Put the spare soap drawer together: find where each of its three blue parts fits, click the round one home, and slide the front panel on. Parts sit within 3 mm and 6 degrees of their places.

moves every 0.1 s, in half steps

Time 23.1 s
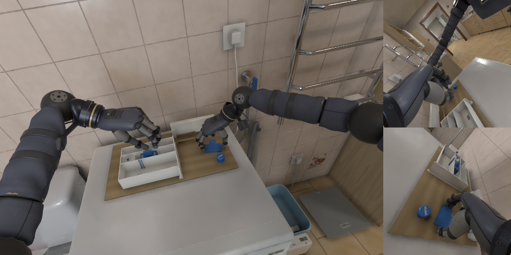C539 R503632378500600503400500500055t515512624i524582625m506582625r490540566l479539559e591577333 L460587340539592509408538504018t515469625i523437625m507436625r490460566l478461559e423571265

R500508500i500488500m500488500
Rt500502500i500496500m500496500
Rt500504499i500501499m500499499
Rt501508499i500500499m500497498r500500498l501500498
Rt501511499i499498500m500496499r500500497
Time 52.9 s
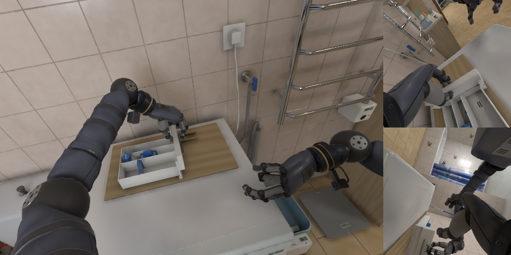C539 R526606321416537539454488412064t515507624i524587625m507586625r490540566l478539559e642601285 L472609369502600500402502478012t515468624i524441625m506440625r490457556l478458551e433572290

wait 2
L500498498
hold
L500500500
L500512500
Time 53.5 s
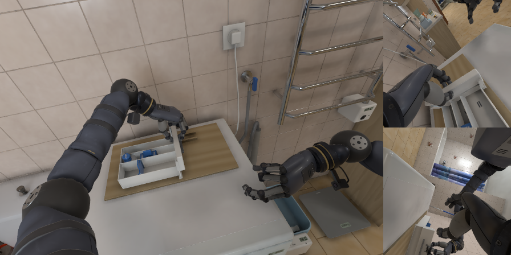C539 R525606321416537539454488412064t515507624i524587625m507586625r490540566l478539559e642601285 L472609369502600500402502478012t515468624i524441625m506440625r490457556l478458551e433572290

L500524500
L500536500
L500540500
L500532500
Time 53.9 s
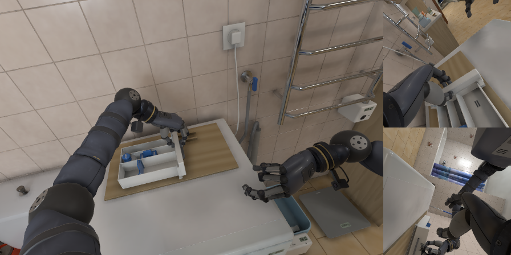C539 R525606321416537539454488412064t515507624i524587625m507586625r490540566l478539559e642601285 L472616369502600500402502478012t515468624i524441625m506440625r490457556l478458551e434575290

L500522498
L500512500
L500512500
hold
hold
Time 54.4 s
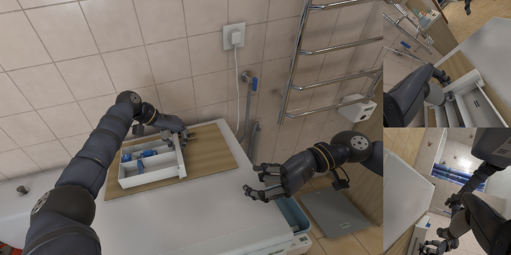C539 R526605321416536539454488412064t515507624i524587625m507586625r490540566l478539559e642601285 L472618368502600501402502478012t515468624i524441625m506441624r490457556l478458551e435576290

L498500500t503481494m500508498
L496492500
L494490498
L490492498
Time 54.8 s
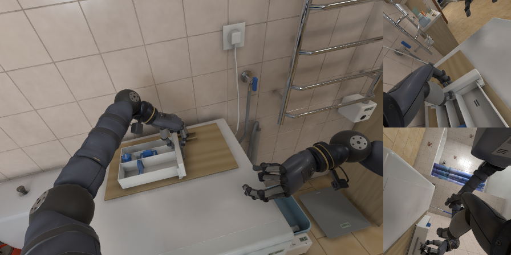C539 R526606321416537539454488412064t515507624i524587625m507586625r490540566l478539559e642601285 L472617368502600500402502478012t515467624i524440625m507440625r490457556l478458551e434576289

L488496496
L490498498
L494504498
L498510500
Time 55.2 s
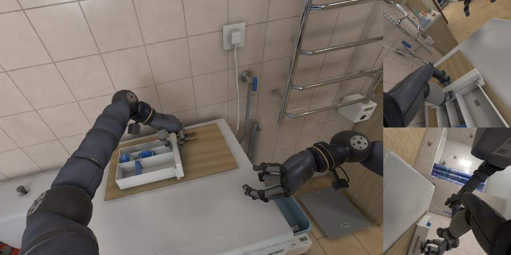C539 R526606321416537539454488412064t515507624i524587625m507586625r490540566l478539559e642601285 L470617368502600500402502478012t515467624i524440625m507440625r490457556l478458551e434576289

L500512500
L500508500
L500506500t503481493i498511496m499509495
hold
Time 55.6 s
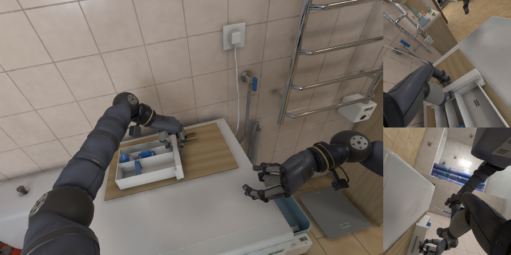C539 R526606321416537539454488412064t515507624i524587625m507586625r490540566l478539559e642601285 L470619368502600500402502478012t515467624i524440625m506440625r490457556l478458551e434576289

L500502498
hold
L500502500
Le498494500
hold
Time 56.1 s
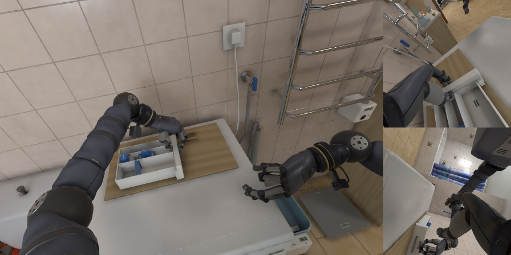C539 R526605321416537539454488412064t515507624i524587625m507586625r490540566l478539559e642601285 L470619368502600500402502478012t515467624i524440625m506440625r490457556l478458551e434576289

hold
L500500500t502486495i498508497m500507497
Lt501495499i499503499m500502499
Lt500501500i500499500m500499500
L500496500t500502500i500498500m500498500
L500482500t500503500i500497500m500497500
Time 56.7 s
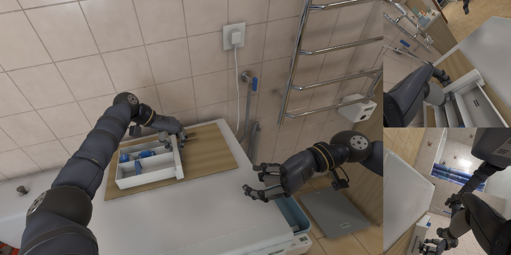C539 R526606321416537539454488412064t515507624i524587625m507586625r490540566l478539559e642601284 L470619368502600500402502478016t515470624i524439625m507438625r490457556l478458551e434576289

L500462500t500504500i500496500m500496500
L500440500t500504500i500494500m500495500r500500503l500501504
L500426498m500496500r500501504l500501503
L500420500r500502507l501502506
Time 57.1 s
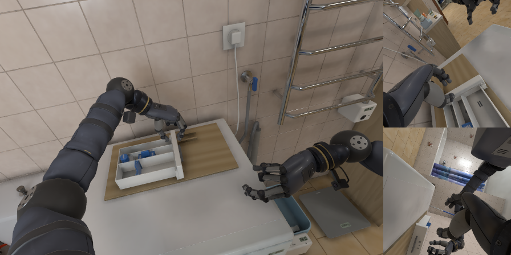C539 R526606321416537539454488412064t515507624i524587625m507586625r490540566l478539559e642601284 L470605368502600500402502478026t515474624i524432625m507433625r490458559l478459554e432571290

L500426500l500501503
L502444500r500499503l500500503
L502462500m500499500r500500502l500500502
L500480500r500500502
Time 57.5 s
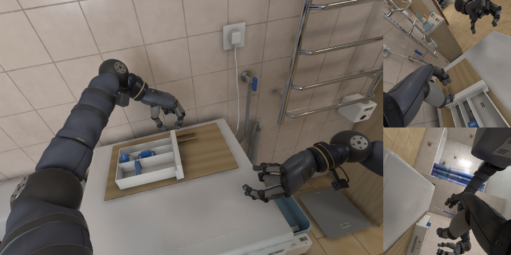C539 R526606321416537539454488412064t515507624i524587625m507586625r490540566l478539559e642601284 L470594368502600500402502478027t515474624i524432625m507432625r490459564l478460558e432566291

hold
Lr500501501l501500501
hold
hold
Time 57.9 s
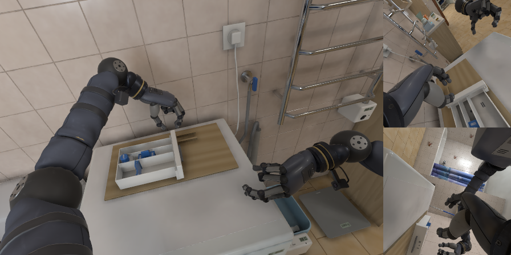C539 R525606321416537539454488412064t515507624i524587625m507586625r490540566l478539559e642601284 L470594368502600500402502478027t515474624i524432625m507431625r490460566l479461559e432566291

hold
hold
hold
hold
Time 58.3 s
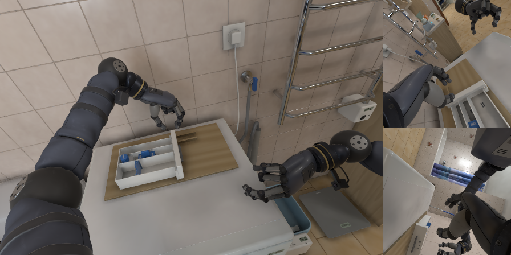C539 R526606321416537539454488412064t515507624i524587625m507586625r490540566l478539559e642601284 L470594368502600500402502478027t515474624i524432625m507431625r490460566l479461559e432566291

done
